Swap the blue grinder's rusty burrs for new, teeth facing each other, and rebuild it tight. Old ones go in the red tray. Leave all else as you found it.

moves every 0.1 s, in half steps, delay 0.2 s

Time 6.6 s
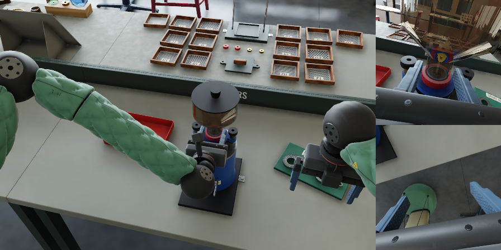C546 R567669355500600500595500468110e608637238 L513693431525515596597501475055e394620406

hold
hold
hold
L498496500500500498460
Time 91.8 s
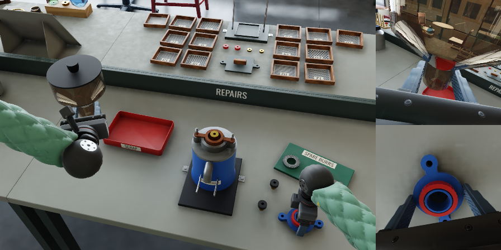C546 R579753383500600500474500403083e612675263 L425661425482516597598500519047e321601391

hold
hold
hold
R496494499
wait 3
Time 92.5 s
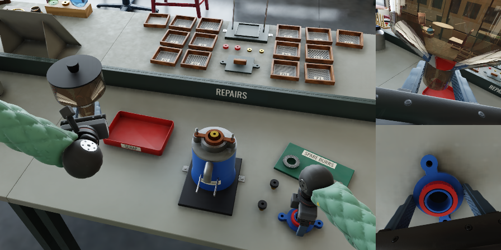C546 R578753383500600500474500403083e612675263 L425661425482516597598500519047e321601391

R498496500500500500519
hold
hold
hold
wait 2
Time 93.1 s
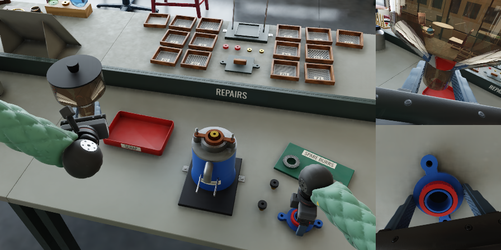C546 R578753384500600500474500403083e612675263 L425661425482516597598500519047e321601391

hold
hold
R500484498
R500462498
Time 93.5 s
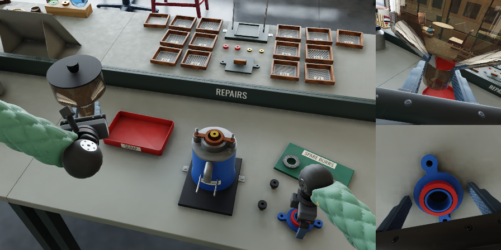C546 R578752383500600500474500403102e612675263 L425661425482516597598500519047e321601391

R494432501
R485410508
R470400519
R454404531e491468551
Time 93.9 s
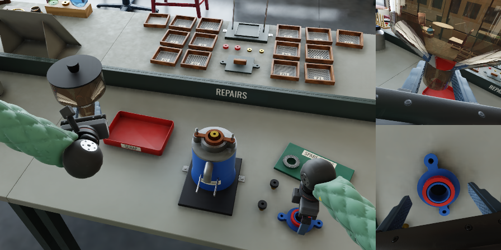C546 R577738385500600500474500403102e612672263 L425661425482516597598500519047e321601391

R442410540
R438410543
R438414543500500500472
R436412544
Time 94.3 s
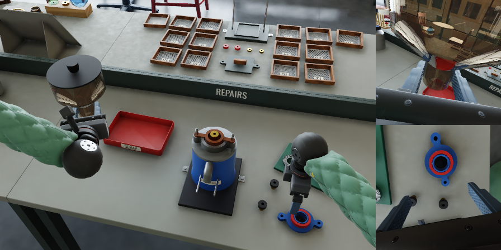C546 R566721393500600500474500403102e611666273 L425661426482516597598500519047e321601391

R436412544e477464577
R438412543e475462576
R435414546e471464579
R433422546e469466577
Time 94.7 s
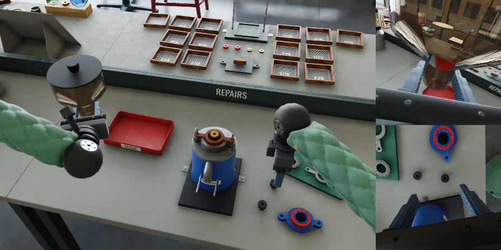C546 R555705401500600500474500403074e607658286 L425661425482516597598500519047e322600391

R427432550e464466582
R422446553e459472588
R414462561e452478595
R410476564e449486596
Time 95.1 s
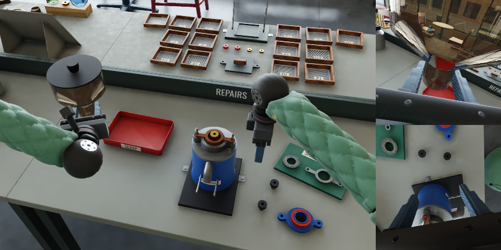C546 R538691413500600500474500403074e600650301 L425661425482516597598500519047e322600391

R410486564e444488595
R410494562e442492594
R422504553
R440522541
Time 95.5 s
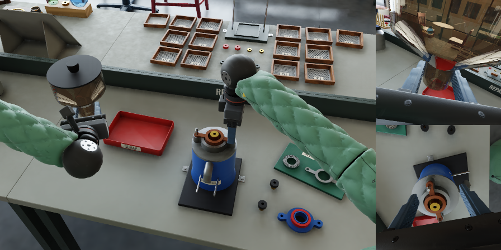C546 R520689427500600500474500403074e589647319 L425661426482516597598500519047e322600391

R463542525
R484552510
R496554501
R500550498
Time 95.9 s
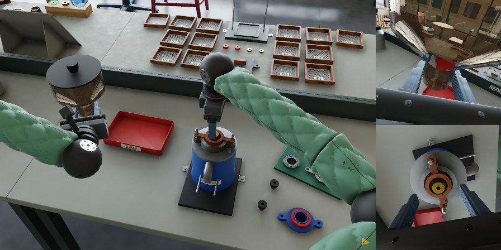C546 R513698432500600500474500403074e584649327 L425661426482516597598500519047e322600391

R499536496
hold
R500500498
hold
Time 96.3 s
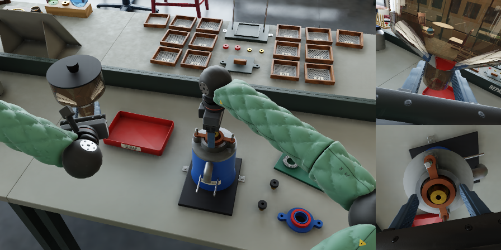C546 R513704431500600500474500403074e585653327 L425661426482516597598500519047e322600391

R500498498
hold
hold
R501498498
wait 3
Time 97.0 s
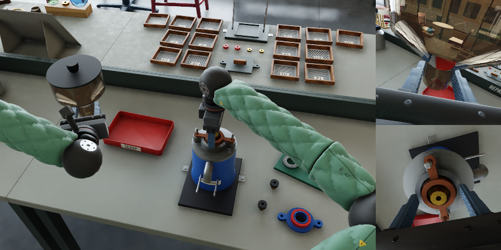C546 R514705431500600500474500403074e585654327 L425661426482516597598500519047e322600391

R500498498500500500460
R500498498500500500460
R500498498500500500460
R497496497500500500460
R497496497500500500490
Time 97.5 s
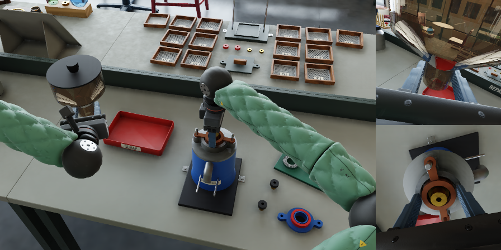C546 R514705431500600500474500403057e585654327 L425661426482516597598500519047e322600391

R500496498500500500490
R500486498500500500490
R500464498e492488508
R498444499e489474507
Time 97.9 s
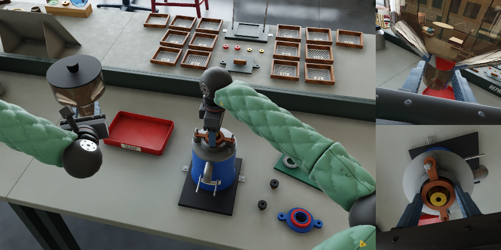C546 R514704431500600500474500403057e585654327 L425661426482516597598500519047e322600391

R498436499e488476509
R492436502
R483438508
R466454522
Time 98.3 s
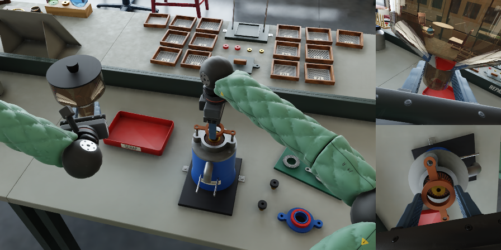C546 R513692432500600500474500403057e584648327 L425661425482516597598500519047e322600391

R444474540
R422492555500502500500
R414500561e424496579
R408504565502502500500
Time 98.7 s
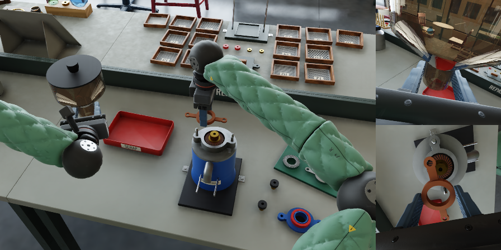C546 R501687441500600499473499404057e576645336 L425661426482516597598500519047e322600391

R408506565
R410518562502502500500
R414532561
R423548557
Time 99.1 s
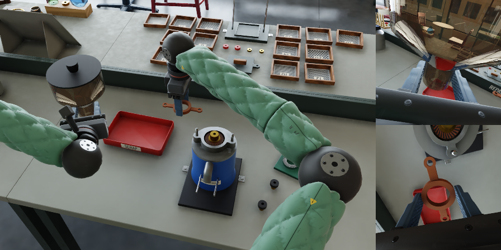C546 R484690453500600500473500404057e559644351 L424661426482516597598500519047e322600391

R426560554502502500500
R431570549
R437572546
R437576546500502502500
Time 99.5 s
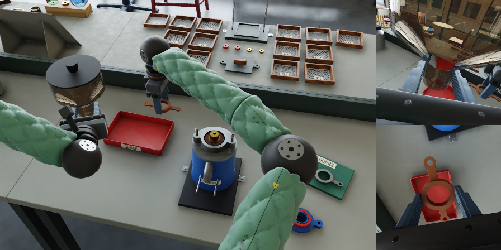C546 R467704466501600500471500404057e544650363 L424662426482516597598500519047e322600391

R437576546
R436574544
R434576544502502500500
R437574546
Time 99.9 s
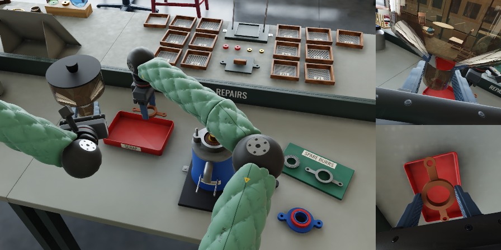C546 R453720476500600499470499404057e529660372 L424662426482516597598500519047e322600391

R439574545
R447562539
R461546528502502500500
R477526516
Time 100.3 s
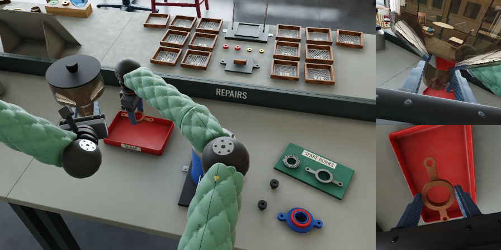C546 R441735485500600500469500405057e512669378 L424662426482516597598500519047e322600391

hold
hold
hold
hold
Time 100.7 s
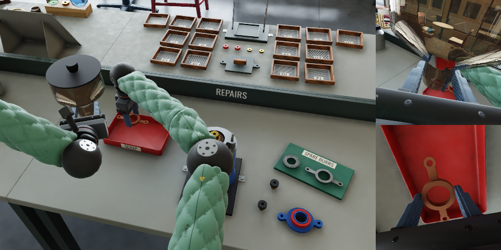C546 R439738487500600500469500405057e508671379 L425661426482516597598500519047e322600391

R503518493500498500500
R507540488
R507552488
R506548492
